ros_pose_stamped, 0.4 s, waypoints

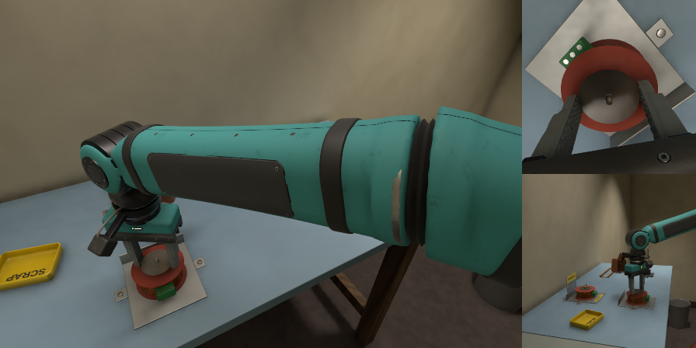R 543 275 60, 0 0 -100, 53 85 0, 57. Camera 146 277 506, 71 -40 -58, -49 -87 0
pose: {position: {x: 0.5428, y: 0.2746, z: 0.0600}, orientation: {x: 0.275, y: 0.961, z: -0.001, w: 0.001}}
gripper: {position: 0.0570}

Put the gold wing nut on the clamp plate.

pose: {position: {x: 0.5429, y: 0.2746, z: 0.0600}, orientation: {x: 0.280, y: 0.960, z: -0.001, w: 0.001}}
gripper: {position: 0.0680}
